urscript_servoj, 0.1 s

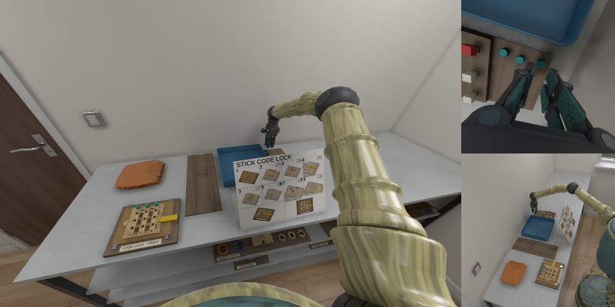R joints 113 29 17 54 -31 -62 89, 940 -529 906, 0 0 -100, 100 -8 0, 21. Torso joints 637. Base. Camera 134 -24 1501, 77 -21 -60, -27 -96 0
servoj([1.9751, 0.5131, 0.2919, 0.9424, -0.5352, -1.0907, 1.5509])
rq_move(206)
set_torso([0.637])
set_base([0.000, 0.000, 0.0000])

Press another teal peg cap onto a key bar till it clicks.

servoj([1.9540, 0.5111, 0.2916, 0.9356, -0.5300, -1.0752, 1.5472])
